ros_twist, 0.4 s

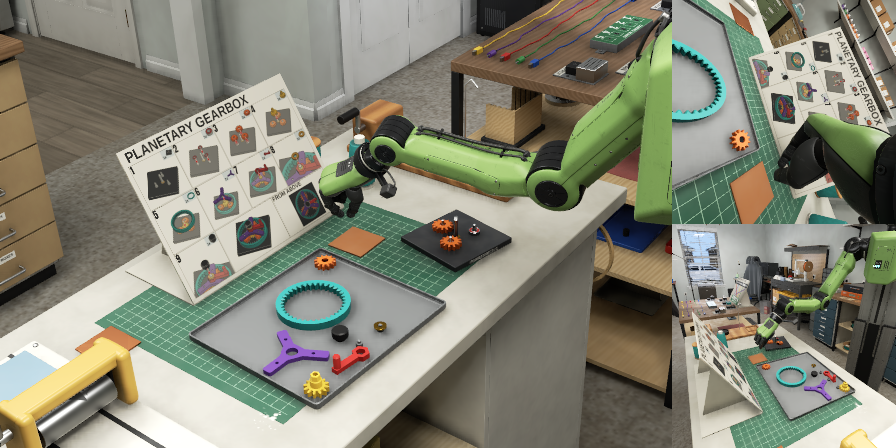R 654 -331 95, 6 -40 -91, 99 14 0, 0, tips 15 38 125, 16 56 126, 7 43 74, -10 40 66. Base. Camera 96 1214 1060, 30 -80 -52, -95 -32 -6

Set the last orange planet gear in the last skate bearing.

twist: {linear: {x: 0.042, y: 0.085, z: -0.038}, angular: {x: 0.22, y: 0.03, z: -0.06}}
gripper: {position: 0.030}
thumb: {thumb_x: 0.000, thumb_y: -0.054, thumb_z: 0.002}
index: {index_x: -0.003, index_y: 0.055, index_z: 0.001}
middle: {middle_x: 0.000, middle_y: 0.000, middle_z: 0.000}
ring: {ring_x: 0.000, ring_y: 0.000, ring_z: 0.000}
cmd_vel: {linear: {x: 0.000, y: 0.000}, angular: {z: 0.000}}
